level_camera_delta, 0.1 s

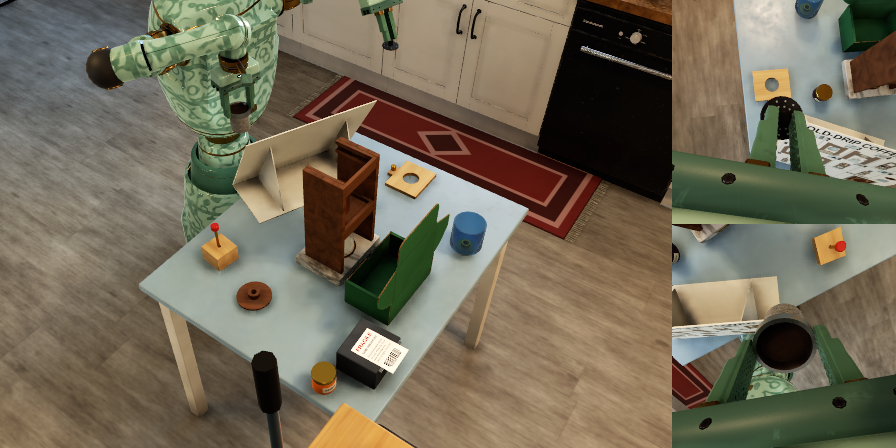R -233 984 1359, -1 100 1, -78 0 -63, 57. L 158 949 1648, 30 86 -41, -80 0 -59, 13. Base. Camera 1402, 1 72 70, 100 -1 0

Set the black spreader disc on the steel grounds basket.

R500500500500500500490 L500500500500500500487 B519459517
